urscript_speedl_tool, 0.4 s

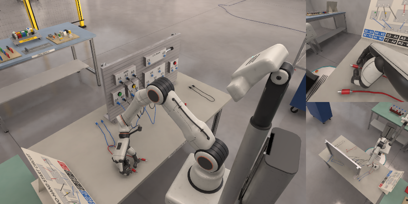R -104 1094 736, 45 83 -31, -56 -1 -83, 10, tips 24 44 154, 25 89 157, 9 62 105, -14 57 94, -30 56 85. Base. Camera 1093, 0 63 78, 100 -1 0

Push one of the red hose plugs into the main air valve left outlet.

speedl(in_tool([-0.001, 0.000, 0.001, 0.00, 0.00, 0.00]), a=5)
rq_move(247)
set_thumb([0.001, 0.010, 0.000])
set_index([0.003, -0.012, 0.002])
set_middle([0.000, 0.000, 0.000])
set_ring([0.000, 0.000, 0.000])
set_little([0.000, 0.000, 0.000])
set_base([0.000, 0.000, 0.000])
